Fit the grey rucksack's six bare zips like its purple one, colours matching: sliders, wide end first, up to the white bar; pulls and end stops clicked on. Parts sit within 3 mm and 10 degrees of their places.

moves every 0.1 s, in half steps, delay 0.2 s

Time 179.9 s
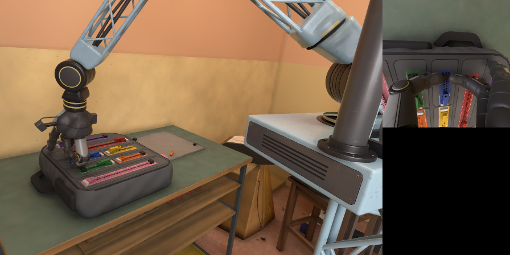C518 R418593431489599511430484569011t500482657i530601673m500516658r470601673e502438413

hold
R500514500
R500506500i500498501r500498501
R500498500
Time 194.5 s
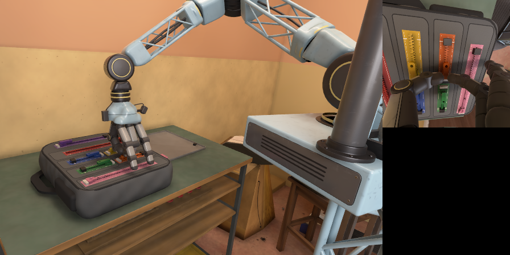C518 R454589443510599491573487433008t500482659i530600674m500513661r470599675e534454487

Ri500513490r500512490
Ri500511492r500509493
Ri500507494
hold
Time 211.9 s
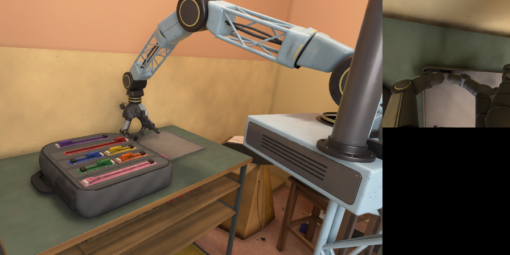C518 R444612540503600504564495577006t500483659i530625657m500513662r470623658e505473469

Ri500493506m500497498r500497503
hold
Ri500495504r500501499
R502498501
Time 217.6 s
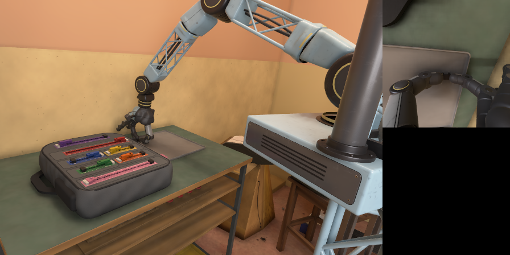C518 R450613536489599509423486563011t500482658i530624657m500517661r470625657e524461483

Rt500503498i500496504m500493497r500495504
Ri500496504m500495499
Ri500496503m500496499
Ri500499500r500498501
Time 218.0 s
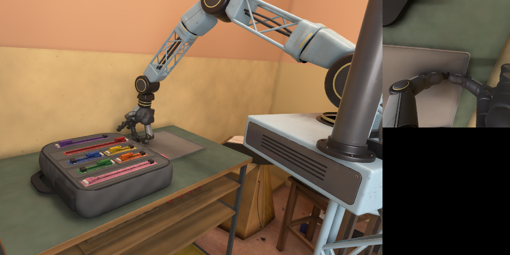C518 R450613536489599509423486563010t500481658i530621660m500515659r470620661e524461483

hold
R503496500i500499500r500499501
R504484498
R502462497e514472495
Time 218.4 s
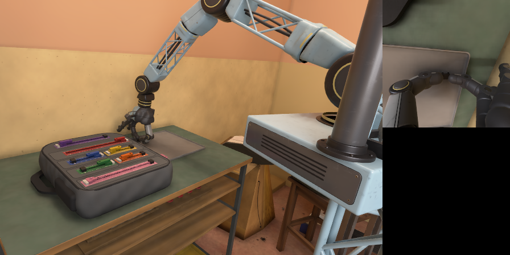C518 R450613536489599509423486563010t500481658i530619661m500515660r470618662e524461483

R499438494t500504498i500499501m500494498r500499501e517458490
R494416485e518442479
R487400468t500505497i500499502m500493497r500498502e515430464
R475400444500502500500t500506497i500498502m500492496r500498502e506430449
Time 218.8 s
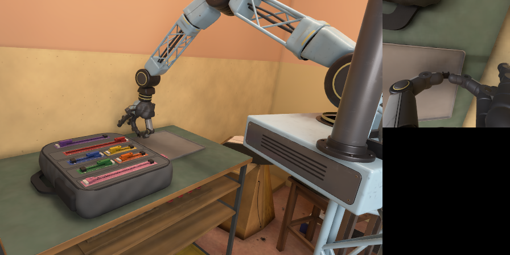C518 R450604535489599509423486562010t500482658i530617662m500515660r470618662e526456482

R462414421i500497502m500491495r500497502e493438440
R454442402500504497500t500507496i500499501m500490495r500498501e479454434
R449466391i500498501m500489494r500499501e468468433
R446484386498504499500t500508496m500488494r500499501
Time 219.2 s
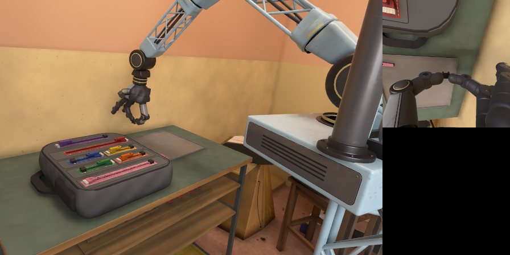C518 R444585522489599509424485563009t500482658i530615665m500515660r470615665e528442472

R444494385i500499501r500498502
R445498383500502500500t500509495i500499501m500487493r500499501
R447500385500502500500i500498501m500486492
R447500385500504500500t500510495i500500499m500485492r500502498
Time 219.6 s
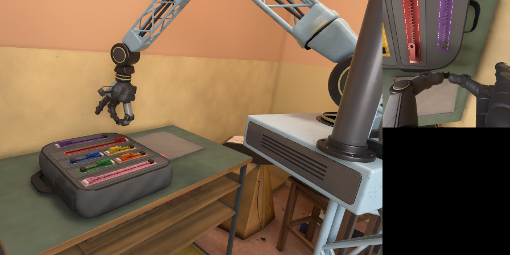C518 R433582499490599509426486565009t500482658i530615665m500515661r470614666e521436459

R446500386t500510494i500499501m500484491
R445500383500502500500t500511494i500498501m500483491r500501499
R447500385500502500500t500511493i500496502m500483490r500497502
R447500387499502502500t500512493m500482490r500495503
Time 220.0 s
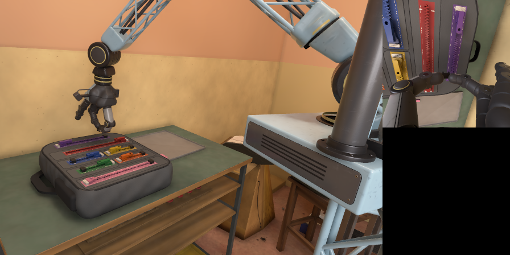C518 R420582472490599510427486567009t500482658i530613667m500515661r470615665e511436440

R446500389499502502500
R457508407500502500500t500513492i500499501m500481488r500496503
R471520438500502500500
R486524472i500498502m500479487r500497502
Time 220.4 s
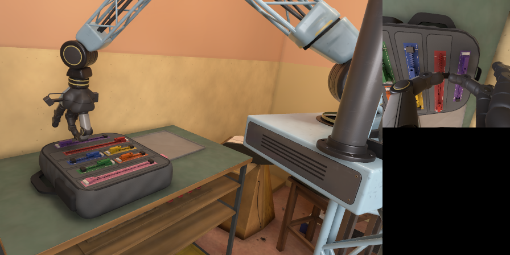C518 R409583450490599510428486568009t500482658i530609668m500515661r470610668e504439427

R496514492
Rt500514491i500498501m500478486
Rt500515491i500498501m500477486r500498501
hold
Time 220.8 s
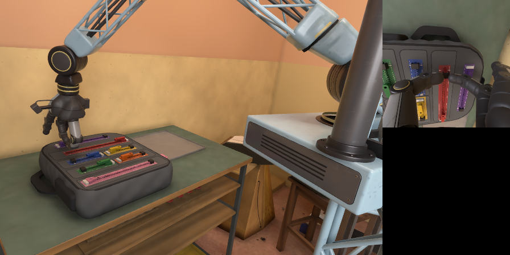C518 R408586446490599510429486569009t500482658i530607670m500515661r470607670e502441425

Rt500516490i500498501m500476485r500498501
Rm500475484r500498501
hold
Rt500517489i500498501m500474483r500498501
Rm500473482
hold
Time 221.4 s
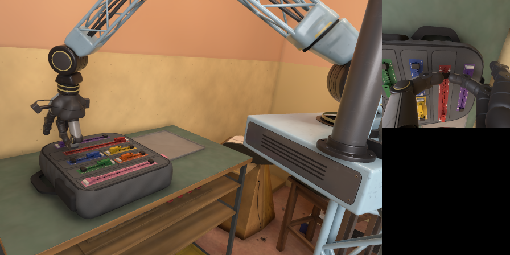C518 R408586446490599510429486569009t500482659i530605671m500515661r470604671e502441425

R500508503t500518488i500498501m500472481r500498501
R502524504498500499500
R501534506t500519487i500497502m500471480r500497501
R500532503
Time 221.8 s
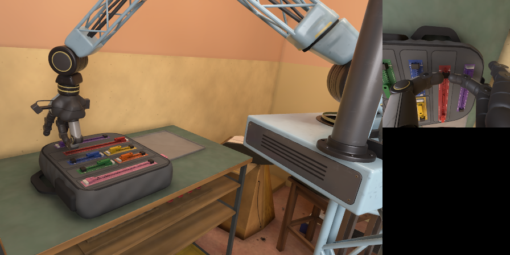C518 R408588446490599509429486569009t500482659i530603672m500515661r470603672e501443426

R502528501t500520486m500470478r500498501
R500528500
R500528500i500498501m500468477r500498501
hold
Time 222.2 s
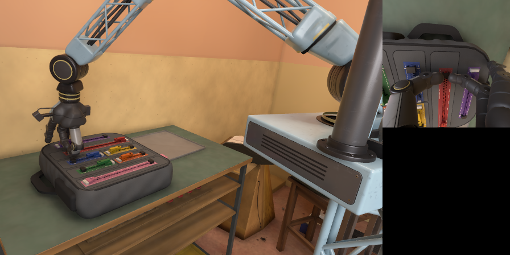C518 R408592447490599509429487569009t500483658i530601674m500515661r470600673e499446426

Rt500521487i500497501m500467476r500498501
R500526500
Rt500522486i500498501m500466475r500498501
R500522500
R500512500i500498501m500465474r500498501
R500502500
R500494500
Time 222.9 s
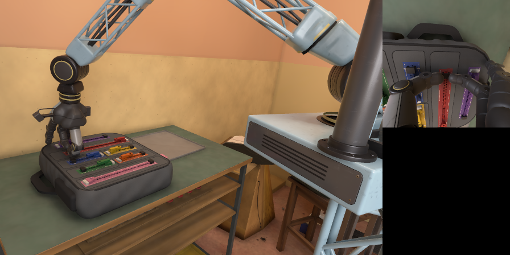C518 R408593447490599509429487569009t500482658i530597675m500515660r470597675e499445426

R500490500t500523485i500499501m500465473r500498501
hold
hold
hold
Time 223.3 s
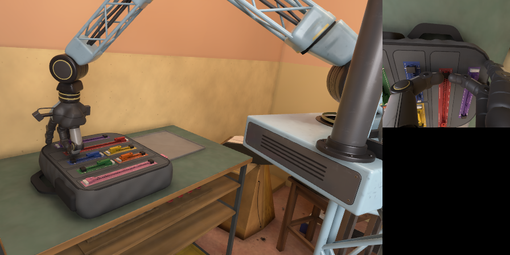C518 R408592447491599509429487569008t500483659i530595676m500514662r470595676e500445426

Rt500512492m500480487
Rt500500499m500499500r500501500
Rt500499500m500501500
hold
Rt500499500m500502500r500499500
Rt500498500m500502500r500499500
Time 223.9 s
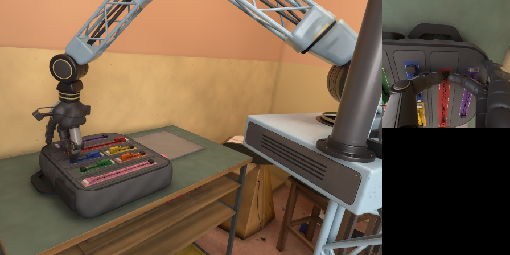C518 R408591447490599509429487569009t500482659i530595676m500514662r470596676e500445426

Rt500496499i500512493m500505499r500512494
Rt500497499i500517491m500504499r500517491
R500500500t500499499i500523486m500502499r500517490
Ri500516489r500516489
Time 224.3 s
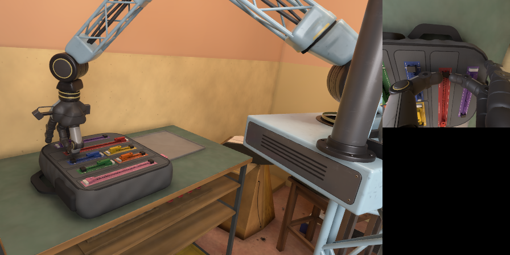C518 R408591447490599509429487569015t500479659i530601673m500518661r470602673e500445426

Ri500509492r500513490
Ri500505496r500510492
hold
Ri500508493m500500499
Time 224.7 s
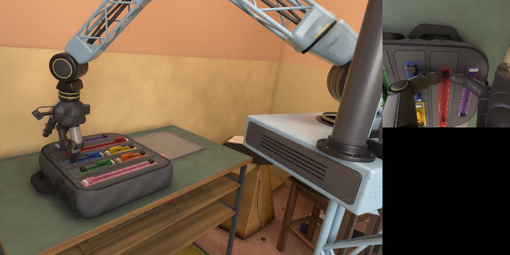C518 R408591447490599509429487569017t500479658i530618663m500519661r470621660e500445426

Ri500505496
R502488501500498500500i500503497
R506468502500494500500
R522456514500476500500t500497500i500501499m500504500
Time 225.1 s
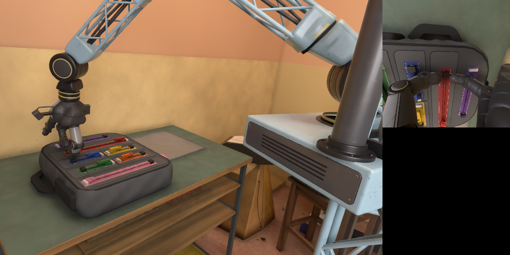C518 R408591447490599509429487569016t500479658i530624658m500519660r470624657e500445426

R547460533501448498500t500493500m500507500
R567472548500428497500t500490500m500510500
R573486550500420497500t500489500m500510500
R571496549500420497500
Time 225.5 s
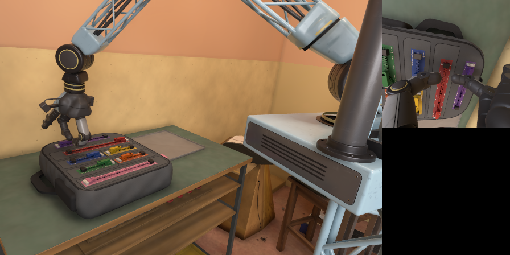C518 R414584451489599507414487548025t500475658i530625657m500523660r470624657e509436436

R569500547500418497500
R571500549498418496500e568500606
R573502550498418496500
R574502551500416497500
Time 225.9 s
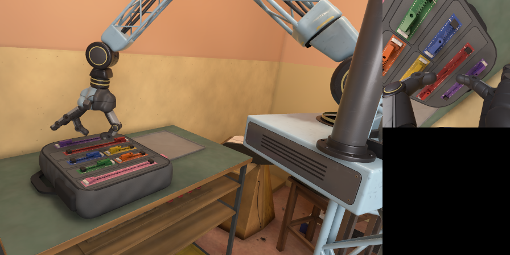C518 R428582460488599500401488492042t500466657i530625657m500531660r470624657e522433455

R574502551500414497500
R574502551500414497500
R574502551500416497500
R574500551501414498500
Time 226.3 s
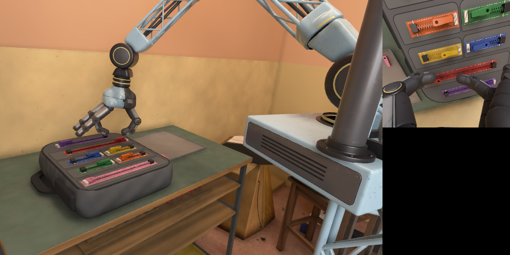C518 R444582470491599494424489436043t500466658i530625657m500532660r470624657e536435474

R576500552501412498500
R576502552502410497500
R576504552502412497500
R577508551501412498500
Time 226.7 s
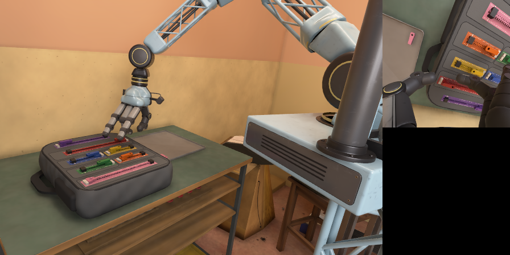C518 R459582481497600491476491403043t500466658i530625657m500532660r470624657e551438487

R576524552501412498500
R574546551501412498500e553544555
R559572537501428498500e531558551
R541590529501452498500
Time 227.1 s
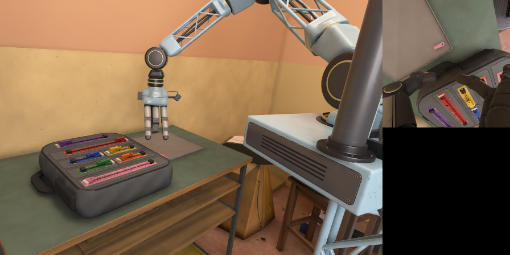C518 R475585492503600492539492408043t500466658i530625657m500532660r470624657e564444498

R522586514500474500500
R509568504500490500500
R504540501502498501500
R500516500
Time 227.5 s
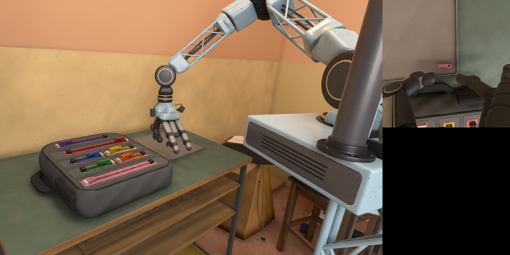C518 R483602497505600493566491425043t500466658i530625657m500532660r470624657e564455505

hold
hold
hold
hold
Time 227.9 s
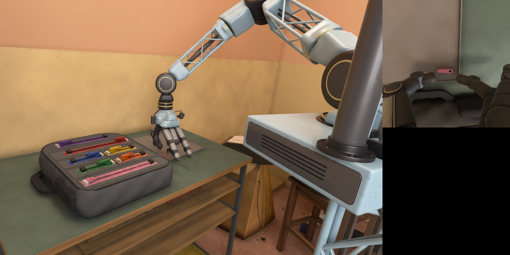C518 R483606497505600494566492425043t500466658i530625657m500532660r470624657e563456505

hold
R498516499502502501500
R497530498505502504500
R497536498505502504500
R498528499
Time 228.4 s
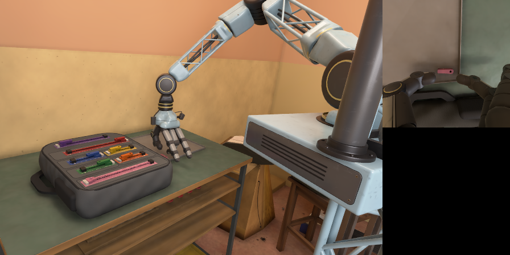C518 R483609497504600496565494424043t500466658i530625657m500532660r470624657e561457505

R502518501
hold
hold
Rt500498500m500499501
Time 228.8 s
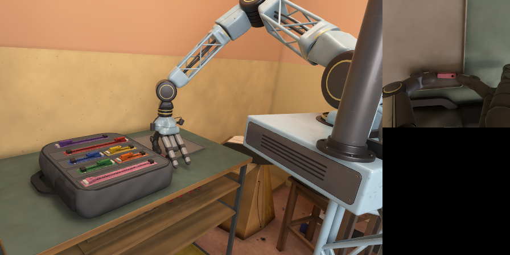C518 R483613497503600497565495424042t500466658i530625657m500531659r470624657e559459505

Rt500502500m500496501
hold
Rt500504500m500495500
Rt500506500m500495500
Rt500501500m500499500
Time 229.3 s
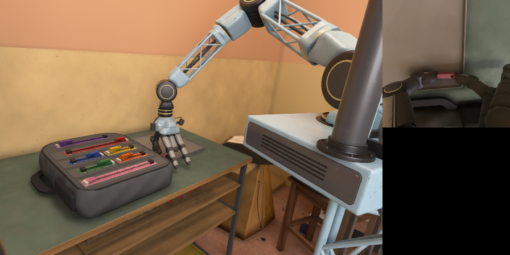C518 R483613497503600497565495424037t500467658i530625657m500528660r470624657e559459505

Rt500501500i500497503m500497499r500498502
Rt500501499i500494505r500494505
Rt500502499i500494505m500496498
Ri500495504r500495504
Ri500494504r500495504
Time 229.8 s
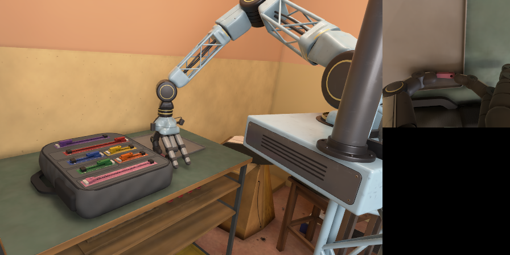C518 R483613497503600497565496424035t500468658i530621660m500527660r470621661e559459505

Ri500494504m500497500r500494504
Ri500494504
R500500500r500496502
R502488504
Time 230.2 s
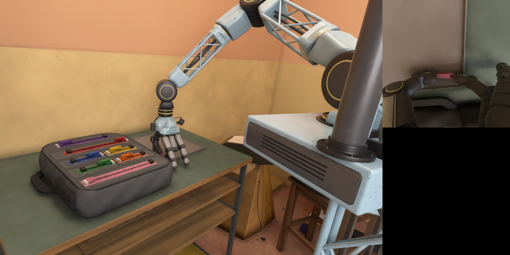C518 R483613497503600497565495424034t500468658i530614665m500526659r470614666e559459505

R504478511
R511482531
R517498548
R513514540t500503500i500499501m500497499r500499501
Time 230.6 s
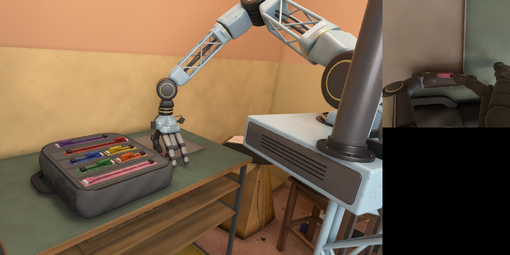C518 R483610498503600497565496424034t500469658i530612667m500526660r470611667e562457505

R507520518t500502500
R502516501t500501500i500499500m500499500r500500501
Rt500499500i500500499m500501500r500500499
Ri500501499
